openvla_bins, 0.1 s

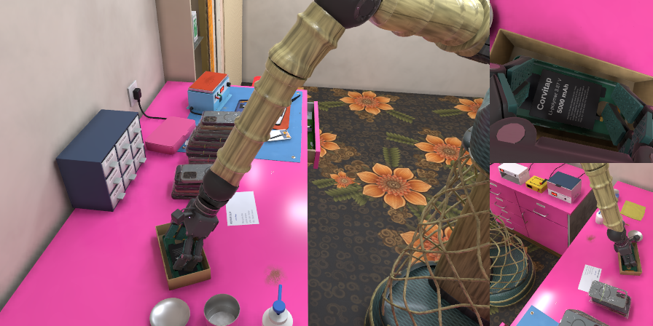R -172 230 990, -50 79 36, -34 -56 76, 99. Camera 795, 1 -81 -59

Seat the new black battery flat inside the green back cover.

128 119 123 128 128 128 224
